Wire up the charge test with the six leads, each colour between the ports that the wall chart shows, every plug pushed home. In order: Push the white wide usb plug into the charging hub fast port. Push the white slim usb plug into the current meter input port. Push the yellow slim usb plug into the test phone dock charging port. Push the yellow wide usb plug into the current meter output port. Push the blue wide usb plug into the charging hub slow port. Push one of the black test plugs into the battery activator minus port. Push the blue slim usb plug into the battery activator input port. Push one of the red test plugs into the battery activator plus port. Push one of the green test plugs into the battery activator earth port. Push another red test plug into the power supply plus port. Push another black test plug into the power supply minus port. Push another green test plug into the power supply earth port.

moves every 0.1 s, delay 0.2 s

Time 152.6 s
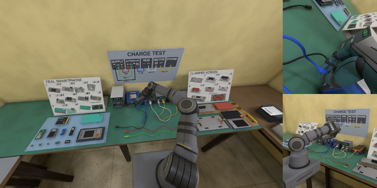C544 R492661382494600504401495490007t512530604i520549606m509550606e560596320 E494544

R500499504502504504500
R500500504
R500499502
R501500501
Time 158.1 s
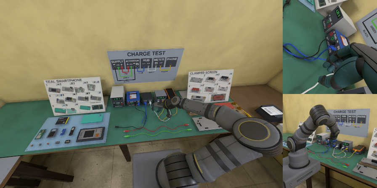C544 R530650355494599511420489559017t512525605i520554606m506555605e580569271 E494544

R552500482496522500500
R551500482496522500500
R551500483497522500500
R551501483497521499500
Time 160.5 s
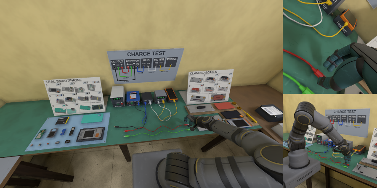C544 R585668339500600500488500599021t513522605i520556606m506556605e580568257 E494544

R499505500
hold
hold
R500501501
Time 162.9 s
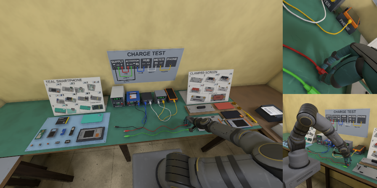C544 R585670339500600500488500599006t513528605i522546605m501546604e581569258 E494544

Rt502525490
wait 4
R499493500
R497484500
R495473500500497500500
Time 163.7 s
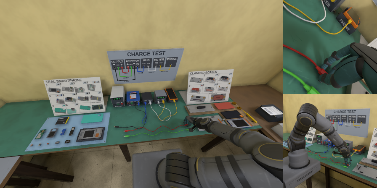C544 R585670339500600500488500599006t513527605i522546605m501545604e581569258 E494544

R491467501500493500500
R481464503500487500500e484488489
R468465506500483500500e485489493
R455475509500480501500
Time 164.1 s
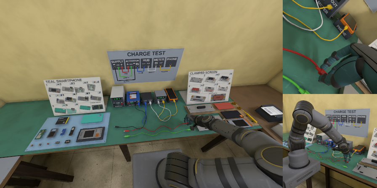C544 R583660339501600500483500598006t513527605i522546605m501545604e575564254 E494544

R446486511499479501500
R442495511499479501500
R440499512500479500500
R441500512500479500500
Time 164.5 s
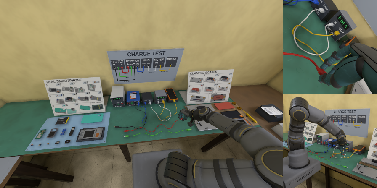C544 R565652342500600500458500591006t513527605i522546605m501545604e573562256 E494544

R440500512500479501500
R441500512500479501500
R441500512500479501500
R441500512500479500500
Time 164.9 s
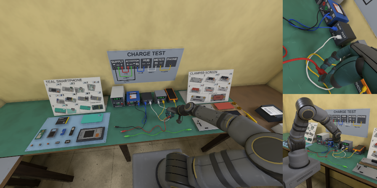C544 R543652347501600500435501576006t513527605i522546605m501545604e574563266 E494544

R440500512500479501500
R440500512501479501500
R441500512501479501500
R441500512500479500500
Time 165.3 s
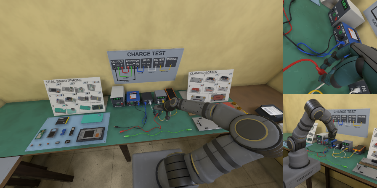C544 R521652351500600499417501556006t513527605i522546605m501545604e572565281 E494544

R441500512500479500500
R440500512500479500500
R441500512501479501500e473518543
R442501514501479501500
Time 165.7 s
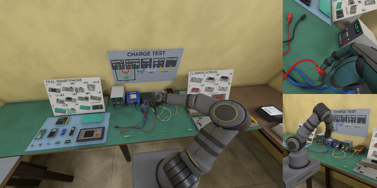C544 R499652355501600499405501531006t513527605i522546605m501545604e566570298 E494544

R445504519501479501500
R455511526500480500500
R467517532500482500500
R480520534500486500500
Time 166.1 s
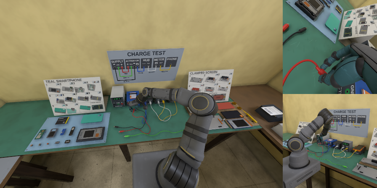C544 R477653362500600500400500504006t513527605i522546605m501545604e554580314 E494544

R489518532501490501500
R495514526501494500500
R498508519
R499504511
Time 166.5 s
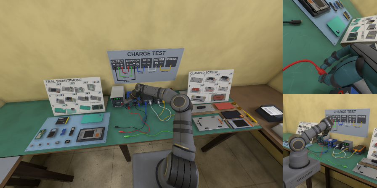C544 R470660374500600499401500486006t513527605i522546605m501545604e544594324 E494544

hold
hold
hold
R500498502504500501500
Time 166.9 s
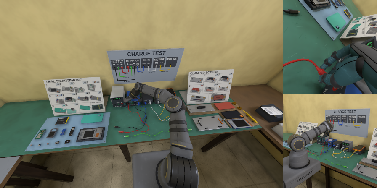C544 R469662377501600500401501484006t513527605i522546605m501545604e542596325 E494544

R500498504508500502500
R500498506
R500498506
R500499506
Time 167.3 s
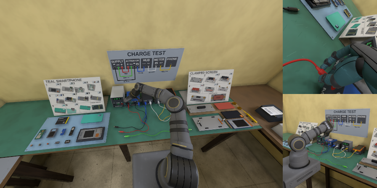C544 R469661379499600506401500484006t513527605i522546605m501545604e543595324 E494544

R500499505
hold
hold
R501500501
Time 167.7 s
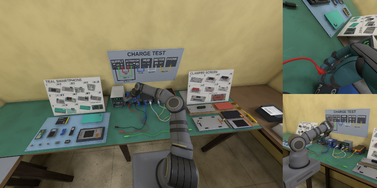C544 R469661381499600507401500485006t514527605i522546605m501544604e542596325 E494544

hold
hold
R501500504
R501500506
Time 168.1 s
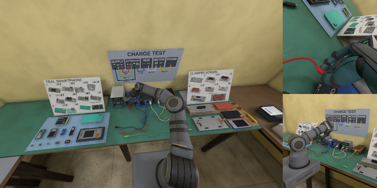C544 R469661381499600507401500485006t514527605i522546605m501544604e542596325 E494544

R501500508
R502500508
R502500509
R502500509501501500500
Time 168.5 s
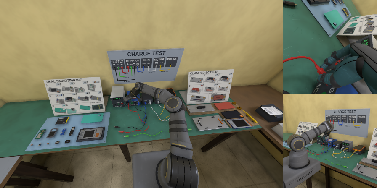C544 R469661382499600506401500484005t515527605i522546605m501544603e541597326 E494544

R502500509503501500500
R502500509506501500500t498526489
R502500509507501500500t497526489
R502500509507502501500t495526489
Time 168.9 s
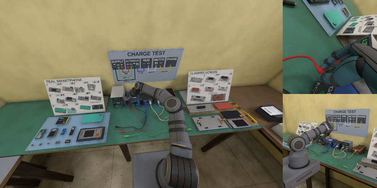C544 R469661383499600508401500483005t516527605i522546605m502544603e541597326 E494544

R501500509505502501500
Rm501494497
R501499507
R501499505
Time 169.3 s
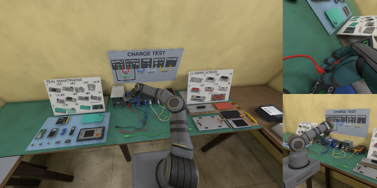C544 R468661383498599514401501484005t516527605i522546605m502543603e543596326 E494544

R501499503
R501499501
hold
Rt499525489
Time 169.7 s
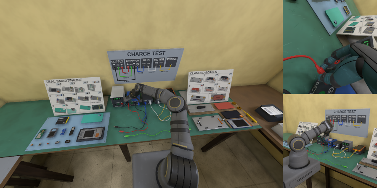C544 R469661382498599515401501485005t515527605i522546605m501544604e544595324 E494544

hold
Rt499525489
Rt498525489
Rt498520493i496490496m502494497
Rt499507498i499497499m501498499
Rt500499500i500501500m500501500
Rt500499500
Rt500498500i500502500m499502500
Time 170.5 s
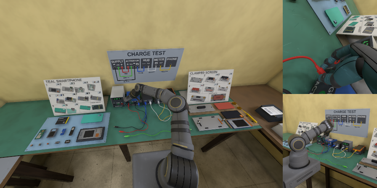C544 R469661382498599515401501485007t515526605i522547605m501545604e544594324 E494544

Rm499503500
Rt499496499i500507500m499509501
Rt498496499i499507500m501513502
Rt498498499m503515502
Rt499500500i498503500m505512502
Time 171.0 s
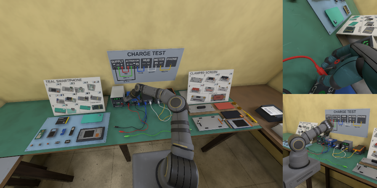C544 R469661382498599516401501485017t514522605i522553605m501550604e544594324 E494544

Rm504505501
Ri499500500m502497500
R501500499m500495500
R502501498498502500500
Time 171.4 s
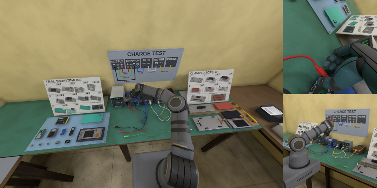C544 R469661382498599516401501485023t513522605i520556605m506560606e544594324 E494544

R503503496497504500500
R502502497497504500500
hold
R501500500
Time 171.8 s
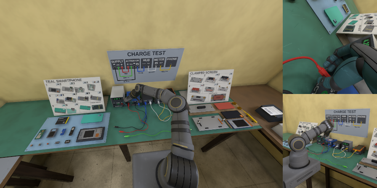C544 R469662381499599513401500489021t513522605i520556605m505556605e545594324 E494544

hold
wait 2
R500498501495501500500t500503500i500497500m500497500
R500497502490501499500t500505500i500495500m500495500
R500498502491501499500t500505500i500495500m500494500
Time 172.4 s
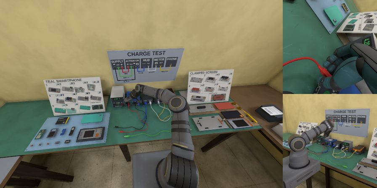C544 R469662381499599511401500489020t513523605i520555605m505555605e544594324 E494544

Rt499505500i500494500m500494500
R501499500499500500500t499505500i500494500m500494500
Rt499500500i500494500m500494500
Rt501507498i499497499m500497498
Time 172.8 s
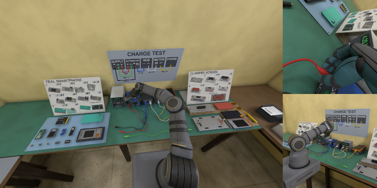C544 R469661381500600503400500490010t513527605i520549606m505549606e542597325 E494544

R501500500t502518493i498493496m499493495
Rt504528488i497490495m499489493
Rt504529486i497488494m499487493
Ri497487494
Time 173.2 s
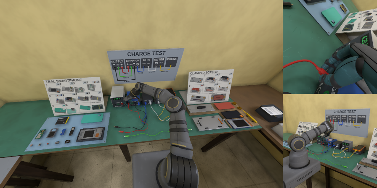C544 R469662381500600503400500490007t513529604i520548605m505548605e542597325 E494544

Rt503527487i498486494
hold
hold
hold
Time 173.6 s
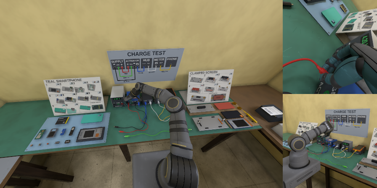C544 R469661381500600503400500490006t513530604i520548605m506548605e542597325 E494544

hold
Rt505527487
hold
hold
Rt504527487
Rt503527487
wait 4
R501499502499499500500
R501499505497499500500
R501499507
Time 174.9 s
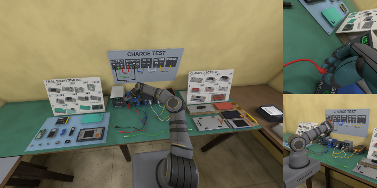C544 R469661381500600502401500490006t513529604i521548605m506548605e541597325 E494544

R501499508
R501500508
R502500508
R502500507503501500500
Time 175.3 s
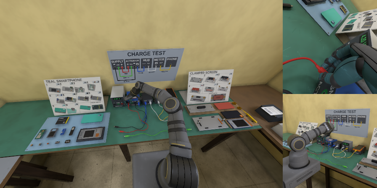C544 R469661383500600500401500489006t515530604i522548605m506548605e539599326 E494544

R502500506505500500500
R502500506507500501500
R501500506507501501500
R501500506506501501500
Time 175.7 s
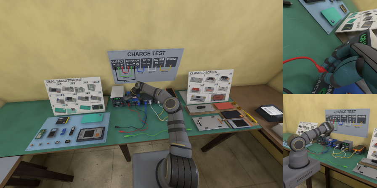C544 R469661384499600504401500488006t516530604i522548605m506548605e540599326 E494544

hold
R501500504
R501500501501501500500
R501500499
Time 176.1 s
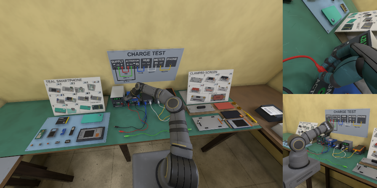C544 R469661384499600508401500488006t516530604i522548605m506548605e542597326 E494544

R501500498
R501500498
hold
hold
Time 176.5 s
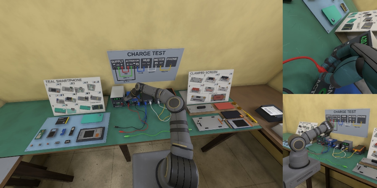C544 R469661382499600509401500489006t515530604i521548605m506548605e543596325 E494544

Rt502520491i497489495m499490495
R500499500t501507498i499496499m500496499
Rt500499500i500501500m500501500
R500497499t500499500i500502500
R501491496t500499500i500502500m500502500
R501485492t500499500i500503500m500502500
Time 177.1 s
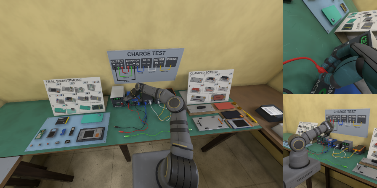C544 R469661382499600509401500489009t515528605i522549606m506549606e543596325 E494544

R502478483t500497500i500504500m500504500
R504476474500502500500t499497500m500504500
R513477464499509500500i499502500
R524482458499515501500t499499500
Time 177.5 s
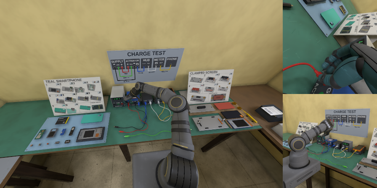C544 R470655378499600509401500490014t515526605i521553605m506552606e547589321 E494544

R539489461498519501500t499500500
R550495467498521501500t499500500
R557499474498522501500
R560500477498522501500
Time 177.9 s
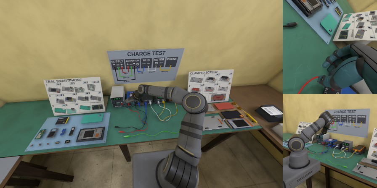C544 R480649364500600509400499509017t514524604i521554605m506554606e560574307 E494544

R561500479498522501500
R562500480498522501500
R561500480498522501500
R561500480498522501500
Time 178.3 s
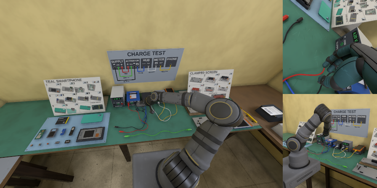C544 R505649354501600507409498540017t513525604i521554605m506554606e570566288 E494544

R561500480498522500500
R561499481499522500500
R561499480499522500500
R562499480499522501500
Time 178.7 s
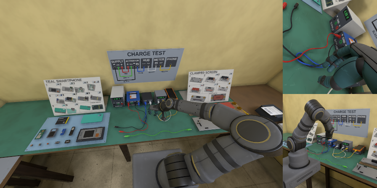C544 R524650347501600505422498562017t513525604i521554605m506554606e574563267 E494544

R562500480498522501500
R561500481498522501500
R561500481498522500500
R562499481499522500500
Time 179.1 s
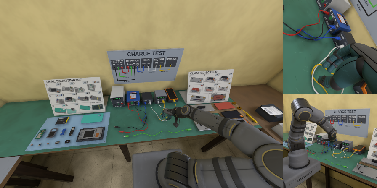C544 R547650339501600503442498582017t513525604i521554605m506554606e573563250 E494544

R562501482499522500500
R560504485499521500500
R554509490499519500500
R547512495499516500500
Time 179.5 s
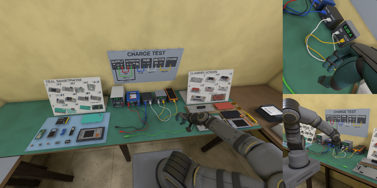C544 R570650332500600502468499595017t513525604i521554605m506554606e569564241 E494544

R536513499499512500500
R526513501499507500500
R515509501
hold
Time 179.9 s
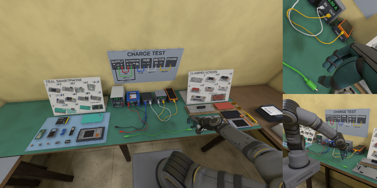C544 R586655330500600501486499599017t513525604i521554605m506554606e572565242 E494544

R501500501500501499500
hold
hold
R498508501
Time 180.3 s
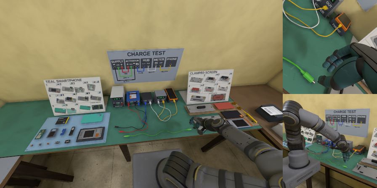C544 R588656330500600500488500599017t513525604i521554605m506554606e573566243 E494544

R496517500
R494524500
R495526500
R497523501
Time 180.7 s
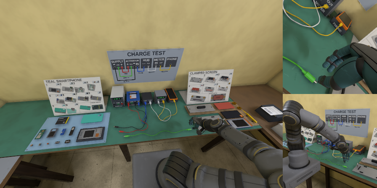C544 R588660330500600500489500599017t513525604i521554605m506554606e575567244 E494544

R498520501
R499514501
R500510500
R500505500499500500500
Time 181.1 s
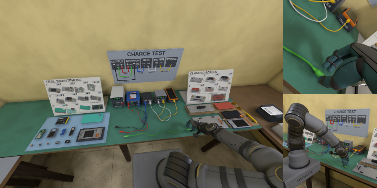C544 R586669329500600500489500599017t513525604i521554605m506554606e579570247 E494544

hold
hold
Rm499500500
hold
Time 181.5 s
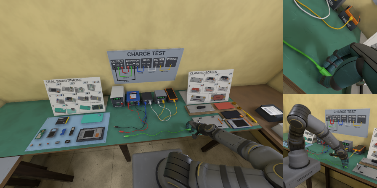C544 R586670329500600500489500599017t513525604i521554605m506554605e580570248 E494544

Rt500503500i499497500m500496500
Rt500505500i499495500m500495500
R500500501i500494500m500495500
Rt500505500i500494500m500494500
Rt499500500i500499500m500496500
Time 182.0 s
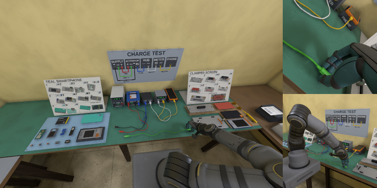C544 R586670329500600500489500599010t513528605i520550606m505550606e580570248 E494544

Rt500510497i499495498m500496498
Rt502520492i498491496m499492495
Rt503528487i497487494m499489493
Rt503526488
